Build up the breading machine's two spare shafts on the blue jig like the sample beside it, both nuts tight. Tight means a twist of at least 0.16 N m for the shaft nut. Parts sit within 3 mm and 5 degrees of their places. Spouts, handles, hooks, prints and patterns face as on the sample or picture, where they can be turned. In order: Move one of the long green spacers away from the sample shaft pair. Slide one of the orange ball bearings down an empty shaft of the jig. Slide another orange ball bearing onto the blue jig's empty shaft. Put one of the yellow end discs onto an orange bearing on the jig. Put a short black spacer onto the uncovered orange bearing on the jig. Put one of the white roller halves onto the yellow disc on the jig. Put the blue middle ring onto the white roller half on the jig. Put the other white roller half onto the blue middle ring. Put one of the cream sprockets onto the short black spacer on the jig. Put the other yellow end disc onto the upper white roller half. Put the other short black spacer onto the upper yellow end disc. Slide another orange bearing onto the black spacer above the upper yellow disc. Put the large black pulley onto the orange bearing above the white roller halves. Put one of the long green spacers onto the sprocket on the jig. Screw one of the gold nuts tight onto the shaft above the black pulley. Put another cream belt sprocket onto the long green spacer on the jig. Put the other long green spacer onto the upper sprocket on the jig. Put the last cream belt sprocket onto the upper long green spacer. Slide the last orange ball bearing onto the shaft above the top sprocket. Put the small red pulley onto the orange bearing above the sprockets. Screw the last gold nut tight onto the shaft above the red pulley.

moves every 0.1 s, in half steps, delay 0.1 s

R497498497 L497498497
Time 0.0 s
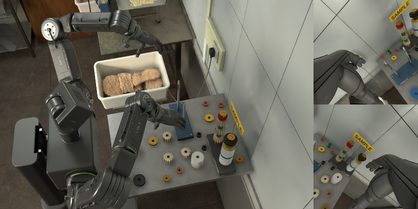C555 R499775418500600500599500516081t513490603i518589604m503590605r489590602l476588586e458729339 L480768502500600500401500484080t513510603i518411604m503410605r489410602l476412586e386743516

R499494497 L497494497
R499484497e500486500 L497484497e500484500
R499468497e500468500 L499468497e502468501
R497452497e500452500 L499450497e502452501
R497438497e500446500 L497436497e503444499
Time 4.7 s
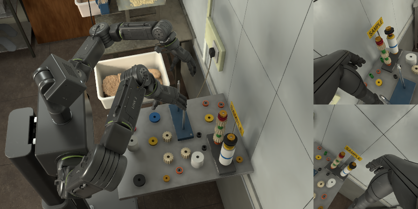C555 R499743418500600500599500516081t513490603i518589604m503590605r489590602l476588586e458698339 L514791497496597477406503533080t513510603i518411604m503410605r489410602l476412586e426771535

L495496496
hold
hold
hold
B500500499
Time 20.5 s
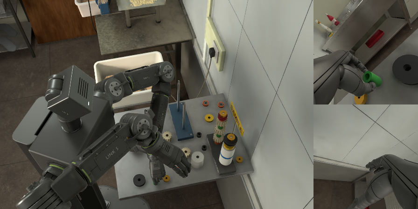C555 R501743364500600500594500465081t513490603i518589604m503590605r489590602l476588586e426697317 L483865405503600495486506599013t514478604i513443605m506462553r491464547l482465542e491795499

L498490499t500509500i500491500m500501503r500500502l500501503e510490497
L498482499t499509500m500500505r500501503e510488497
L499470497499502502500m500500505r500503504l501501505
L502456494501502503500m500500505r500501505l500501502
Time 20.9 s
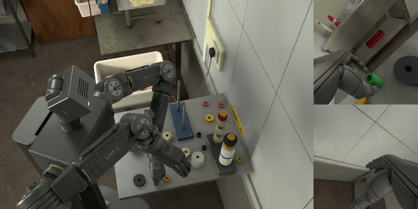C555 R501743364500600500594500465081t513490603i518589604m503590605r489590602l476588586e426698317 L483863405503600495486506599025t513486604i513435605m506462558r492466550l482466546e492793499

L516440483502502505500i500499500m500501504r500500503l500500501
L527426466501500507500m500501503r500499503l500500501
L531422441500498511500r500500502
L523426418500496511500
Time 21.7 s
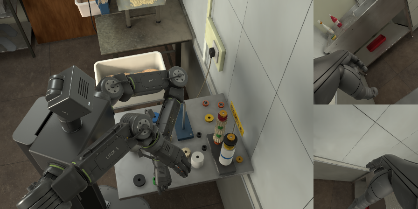C555 R501743364500600500594500465081t513490603i518589604m503590605r489590602l476588586e426698317 L487842383494600496483503598026t513488604i513434605m506464562r492466555l481467549e507791479

L490470403497492507500
L492482419495494507500
L496488440495494507500
L498490458
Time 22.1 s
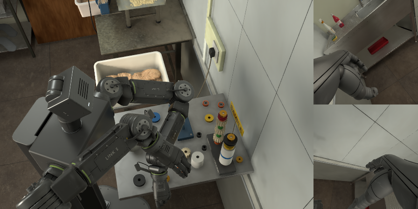C555 R501743364500600500594500465081t513490603i518589604m503590605r489590602l476588586e426698317 L486838368490599494479504598026t513488604i513434605m506464562r492466556l482467549e511793465

L498492478497498503500
hold
hold
hold
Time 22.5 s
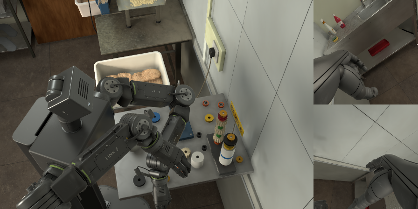C555 R501743364500600500594500465081t513490603i518589604m503590605r489590602l476588586e426698317 L486837365488599492478505597026t513488604i513434605m506464562r492466556l482467549e511793462

hold
R497502501502498501500
R493510501507492505500
R487524505517480511500e520532452
R475540507529466518500e529560419
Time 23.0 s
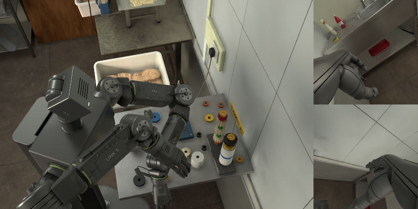C555 R500744365497600503595503469081t513490603i518589604m503590605r489590602l476588586e427699314 L486837365488599492478505597026t513488604i513434605m506464562r492466556l482467549e511793462

R465552505543452522500e532594390
R456556497554444520500e523626371
R448554485564442513500e504652363
R442548472568446504500e481670367
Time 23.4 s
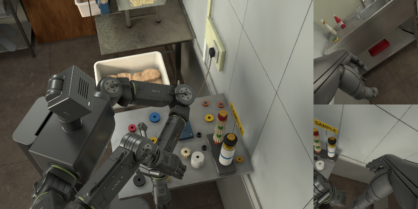C555 R494753366482595526598518500081t513490603i518589604m503590605r489590602l476588586e431717295 L486838365488599492478505597026t513488604i513434605m506464562r492466556l482467549e511793462

R441542461566454497500e455672382
R442536451558466489500e435662406
R448532448549478486500e418640430
R456528454538488485500e419608454
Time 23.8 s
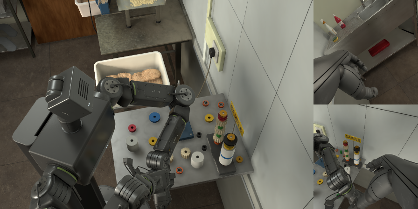C555 R484759359477582553596509527081t513490603i518589604m503590605r489590602l476588586e421743278 L486837365488599492478505597026t513488604i513434605m506464562r492466556l482467549e511793462

R467522465526494489500e433574473
R479514478514496493500e457546484
R490506492506498496500
hold
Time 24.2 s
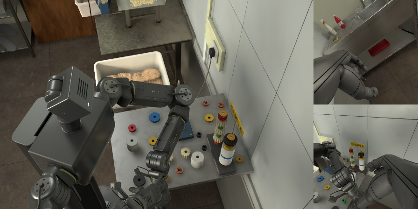C555 R480762355480577561595500531081t513490603i518589604m503590605r489590602l476588586e412753275 L485837365488599492478505597026t513488604i513434605m506464562r492466556l482467549e511793462

hold
hold
hold
hold
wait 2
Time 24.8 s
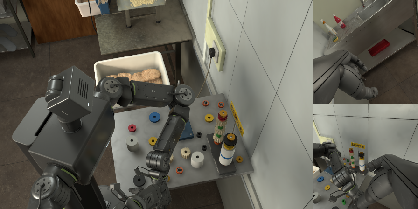C555 R480762355480576561595500531081t513490603i518589604m503590605r489590602l476588586e412753274 L486838365488599492478505597026t513488604i513434605m506464562r492466556l482467549e511793462

R496498505
hold
hold
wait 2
B500501504
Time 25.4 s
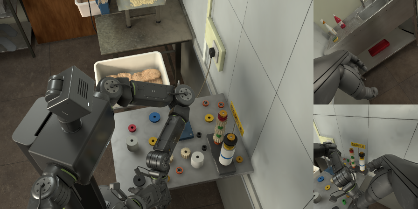C555 R480762355480576561595500531081t513490603i518589604m503590605r489590602l476588586e412753275 L486837365488599492478505597026t513488604i513434605m506464562r492466556l482467549e511793462

B501503514
B502505527
B503508540
B503510551
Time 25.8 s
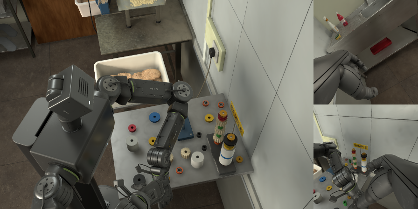C555 R484762361476576560593500537081t513490603i518589604m503590605r489590602l476588586e423753277 L489837372489599492471505596026t513488604i513434605m506464562r492466556l482467549e508793471

B504512561
B505514570
B505515576
B505516579
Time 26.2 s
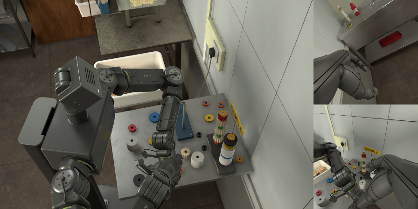C555 R495762382465576554584500554081t513490603i518589604m503590605r489590602l476588586e450753287 L498838393491599490453505588026t513488604i513434605m506464562r492466556l482467549e497793494

B505516581
B505516580
B505516577
B504515571
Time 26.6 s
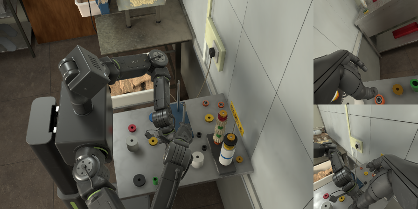C555 R503762412452576543568500574081t513490603i518589604m503590605r489590602l476588586e480753305 L502838423494599488433505574026t513488604i513434605m506464562r492466556l482467549e479793518

B504513564
B503511555
B503509545
B502506532
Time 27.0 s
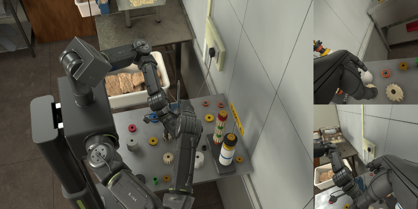C555 R503762428447577536557500582081t513490603i518589604m503590605r489590602l476588586e498753323 L501837440495599487423505564026t513488604i513434605m506464562r492466556l482467549e463793532

B502503519
hold
hold
hold
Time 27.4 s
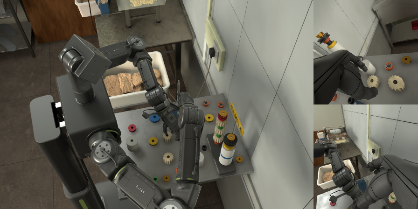C555 R503762432446576535554500584081t513490603i518589604m503590605r489590602l476588586e502753327 L501838443496599487421505561026t513488604i513434605m506464562r492466556l482467549e459793535

hold
hold
hold
R497502501 L497502501
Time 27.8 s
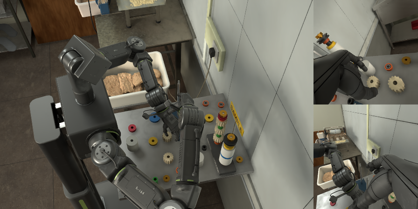C555 R503762432446576535554500584081t513490603i518589604m503590605r489590602l476588586e502753326 L501838443496599487421505561026t513488604i513434605m506464562r492466556l482467549e459793534

R497514501e502514501 L497514501e500514500
R496532498e502532501 L498532499e500532500
R496548500e502548501 L497548501e500548500
R497552501e502554501 L497552501e500554500
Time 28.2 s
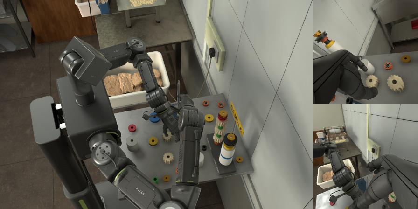C555 R503766432446576535554500584081t513490603i518589604m503590605r489590602l476588586e502757326 L501842443496599487421505561026t513488604i513434605m506464562r492466556l482467549e459797534

R497546501e501550503 L497546501e502550501
R497530501e503536503 L497530501
hold
hold
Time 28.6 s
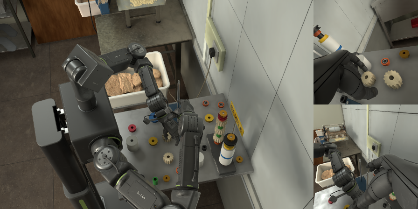C555 R503773432446576535554500584081t513490603i518589604m503590605r489590602l476588586e502764327 L501848443496599487421505561026t513488604i513434605m506464562r492466556l482467549e459804535

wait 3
L498500499
Ri499500500m500492500r500497501
Ri497500500m500471494r500480500l501490505
Ri496500500m501454476r501451484l504464503
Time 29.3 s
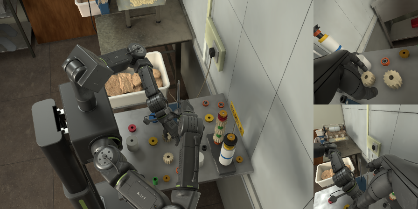C555 R503773432446576535554500584081t513490603i517589604m503584605r490588603l476588586e502764327 L501848443496599487421505561026t513488604i513434605m506464562r492466556l482467549e459804534

Ri496500500m502459464r502450462l506447484
Rm502478468r502469457l504459461
Rm501493483r501491473l502483463
Rm500498494
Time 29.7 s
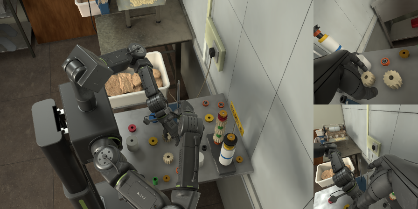C555 R503773432446576535554500584061t513490603i513589604m505537569r491533563l482532562e502764327 L501848443496599487421505561026t513488604i513434605m506464562r492466556l482467549e459804534

Rm500500495
R498504499t500503501i500492501r500501496l500500498 L500500506500498500500t500501500i500498500
R500518496500498500500t500509501i500486501 L504504523497494503500
R501538487t500511501i500485501 L505508545494488504500
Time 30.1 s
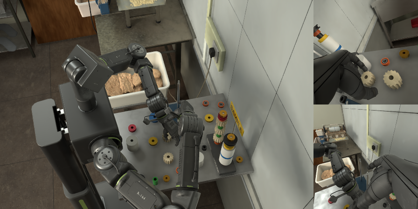C555 R503773432446576535554500584057t513491604i513583605m505537562r491533557l482533551e502764326 L501848443496599487421505561027t513488604i513433605m506464562r492466556l482467549e459804535

R502560473500496500500t500512500i500487500 L497512576489482506500t500501500
R503578456500494500500t500511500i500494500 L482516601486476507500
R503594441499492497500t500505500i500498500 L465518622485474509500
R506604433499492497500t500515499i501484498m500500499r500500499l501500499 L454518634484472508500
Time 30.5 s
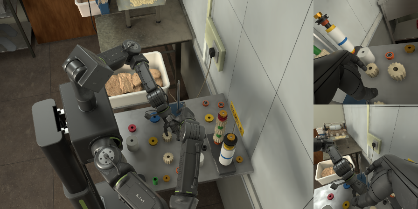C555 R504783427445576534552500586035t513506605i513569605m505537562r491534556l482533550e496769321 L501850456494598480415505552028t513489604i513432605m506464562r492466556l482467549e445802544

R509614435499492497500t500502500i500498500m500499500r501500500l501500500 L451516642484470507500
R512624444498490499500t500502500i500502500m500500501r500500501 L454516643482470506500
R515630459498490499500m500500501r500500501 L464518647482470508500
R517634470498490499500 L476520648482470508500
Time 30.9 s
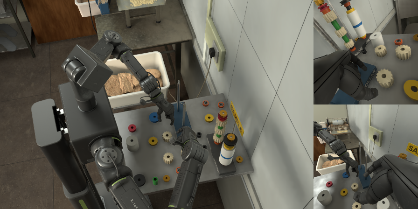C555 R506802417444577531548500588028t513511605i513566605m505537562r492534556l483533550e488775315 L493853478494595470407506536028t513489604i513432605m506464562r492466556l482467549e422794554

R519636480499492497500 L498520648480468507500
R518636488499492497500 L525520640480468507500
R517636496499492497500e530530521 L561522620478468506500
R516636502497492497500e541534532 L592522596478468506500e545514497
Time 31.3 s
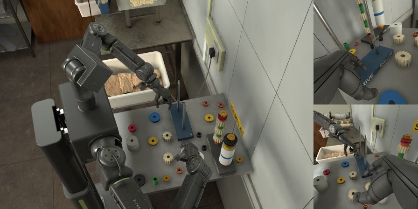C555 R509827413442577528542499591028t513511605i513567605m505537563r492534556l483533550e490780316 L496857504497590456402505517028t513489604i513432605m506464562r492466556l482467549e413788556

R517636507497492497500e545540538 L620522571481470505500e577530491
R517632511497492497500e545548544 L635520551481472503500e596540483
R514624512498492499500e542552545 L642520534483474504500e606546472
R512612513499494497500e536552545 L642516523484476502500e610552463
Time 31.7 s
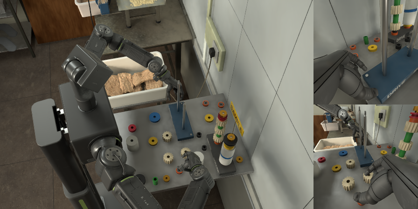C555 R512847415441577524538500592028t513511605i513567605m505537563r492534556l483533550e498787323 L514860513502585447400503502028t513489604i513432605m506464562r492466556l482467549e426794553

R505596513e527546539 L636516517484478502500e609548456
R502578512499496497500 L625518510486480503500e603546449
R497556507 L606518505488482502500
R496538505 L587518499491486501500
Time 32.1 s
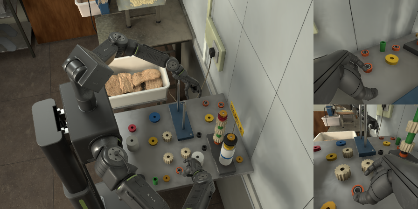C555 R514862417441578522536500593028t513511605i513567605m505537563r492534556l483533550e501794329 L536863517507580440401501490028t513489604i513432605m506464562r492466556l482467549e442801546

L561520495494490500500
L538520492
L519514491498496499500
hold
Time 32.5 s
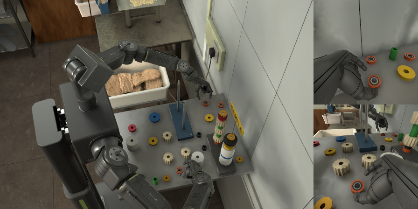C555 R513866417441578522535500594028t513511605i513567605m505537563r492534556l483533550e502795330 L546866517510578438401500484028t513489604i513432605m506464562r492466556l482467549e450806540

hold
hold
hold
L496498498
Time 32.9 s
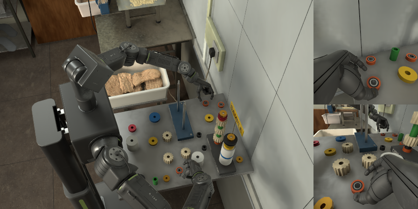C555 R513866417441578522535500594028t513511605i513567605m505537563r492534556l483533550e502795330 L547867516511578438401500483028t513489604i513432605m506464562r492466556l482467549e450806540

hold
hold
R500498500
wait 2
R498500499
hold
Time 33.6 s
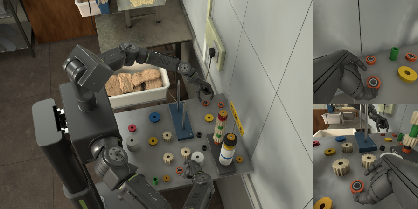C555 R513866417441578522535500594028t513511605i513567605m505537563r492534556l483533550e502795330 L547867516511578438401500483028t513489604i513432605m506464562r492466556l482467549e450806540

hold
L499504493
L499512487
L499520482
L500522485
L498518488
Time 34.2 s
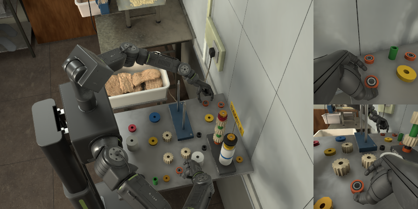C555 R513866417441578522535500594028t513511605i513567605m505537563r492534556l483533550e502795330 L547869514510578438401500484028t513489604i513432605m506464562r492466556l482467549e450808539

L498512495
hold
hold
L498500499
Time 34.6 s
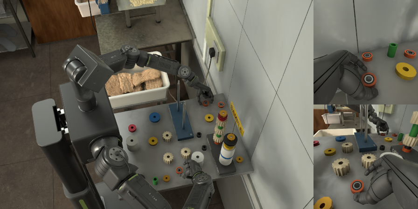C555 R513866417441578522535500594028t513511605i513567605m505537563r492534556l483533550e502795330 L547871513511578438401500484028t513489604i513432605m506464562r492466556l482467549e451809538

hold
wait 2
Lt500496500i500504500
L498500499t500490500i500510500
Lt500488500i500512500
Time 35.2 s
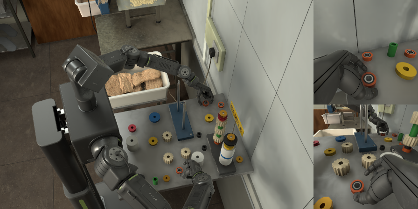C555 R513866417441578522535500594028t513511605i513567605m505537563r492534556l483533550e502795330 L547871513511578438401500483022t513485604i513436605m506464562r492466556l482467549e451809538

Lt500498500i500501500
Lt500495499i501505499m500500499r500500499
L498496499t500493498i501507498m500500497r500500497l500500498
L496482500500502500500
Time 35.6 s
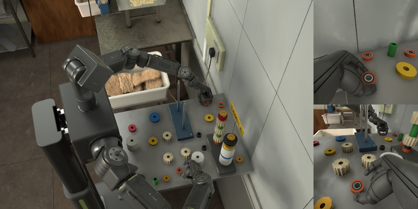C555 R513866417441578522535500594028t513511605i513567605m505537563r492534556l483533550e502795330 L547871513510578438401500484015t513480604i513441605m506464561r492466555l482467549e451809538

L494464500i500505499m500500497
L484438498500506500500t500495499m500500497r500500498l500500498
L474418496500510500500r500500498e480448539
L461398495500516500500t501494499i501506499m500500498r500500498l500500498e468438545
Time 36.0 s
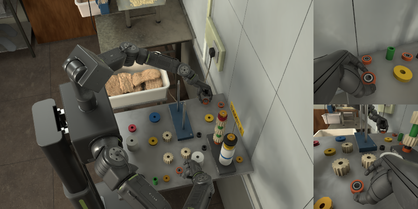C555 R513866417441578522535500594028t513511605i513567605m505537563r492534556l483533550e502795330 L545864513509578438401500486015t513480604i513441605m506464557r492466552l482467546e448804542

L451386493500520500500t501492499i501507499m500500498r500500498l500499498e462434545
L445380491500524500500t501491498i501509498m500500498r500500498e457438541
L443376487500526500500t501490498i501511498m500500498r500500498l500499498e460440535
L441376487500526500500t501489497i501512497m500499498r500499498
